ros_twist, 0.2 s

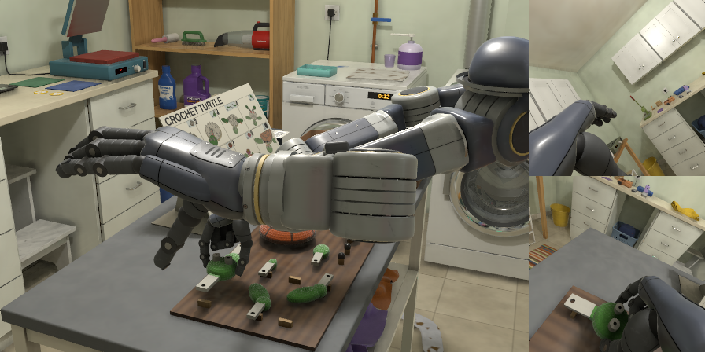R 500 349 60, -5 27 -96, 97 25 1, 34, tips 15 13 124, 15 80 125, 6 45 63, -10 42 56, -22 42 51. L 251 744 373, 71 29 -65, -60 -24 -76, 96, tips 15 12 123, 21 -106 124, 4 -106 125, -13 -107 122, -28 -104 102. Base. Camera -176 1064 597, 59 -73 -35, -78 -63 0

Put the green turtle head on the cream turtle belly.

right_twist: {linear: {x: -0.030, y: -0.161, z: 0.038}, angular: {x: 0.03, y: -0.22, z: -0.46}}
right_gripper: {position: 0.018}
right_thumb: {thumb_x: 0.000, thumb_y: 0.000, thumb_z: 0.000}
right_index: {index_x: 0.000, index_y: 0.000, index_z: 0.000}
right_middle: {middle_x: 0.000, middle_y: 0.000, middle_z: 0.000}
right_ring: {ring_x: 0.000, ring_y: 0.000, ring_z: 0.000}
right_little: {little_x: 0.000, little_y: 0.000, little_z: 0.000}
left_twist: {linear: {x: 0.000, y: 0.000, z: 0.000}, angular: {x: 0.00, y: 0.00, z: 0.00}}
left_gripper: {position: 0.096}
left_thumb: {thumb_x: 0.000, thumb_y: 0.000, thumb_z: 0.000}
left_index: {index_x: 0.000, index_y: 0.000, index_z: 0.000}
left_middle: {middle_x: 0.000, middle_y: 0.000, middle_z: 0.000}
left_ring: {ring_x: 0.000, ring_y: 0.000, ring_z: 0.000}
left_little: {little_x: 0.000, little_y: 0.000, little_z: 0.000}
cmd_vel: {linear: {x: 0.000, y: 0.000}, angular: {z: 0.00}}
